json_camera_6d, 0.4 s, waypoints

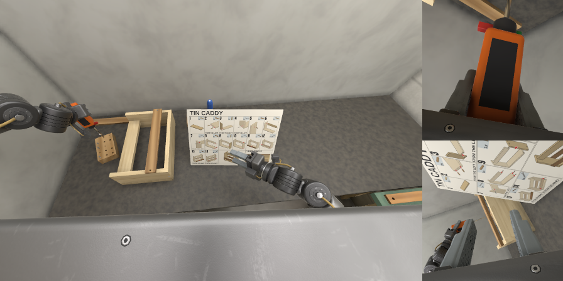R 95 66 630, -74 -32 59, 26 68 69, 44. L -555 -115 655, -37 -23 90, -87 42 -26, 42. Base. Camera 764, 0 -53 -85
{"right": {"position": [0.095, 0.066, 0.630], "rotation": [0.619, -0.666, 0.418, 0.264, 0.677, 0.687], "gripper": 0.044}, "left": {"position": [-0.555, -0.115, 0.655], "rotation": [0.321, 0.878, 0.356, -0.870, 0.421, -0.255], "gripper": 0.042}, "base": [0.000, 0.000, 0.000]}

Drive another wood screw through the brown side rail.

{"right": {"position": [0.096, 0.067, 0.630], "rotation": [0.619, -0.666, 0.417, 0.264, 0.676, 0.688], "gripper": 0.044}, "left": {"position": [-0.607, -0.066, 0.671], "rotation": [0.391, 0.842, 0.372, -0.801, 0.511, -0.313], "gripper": 0.032}, "base": [0.000, 0.000, 0.000]}
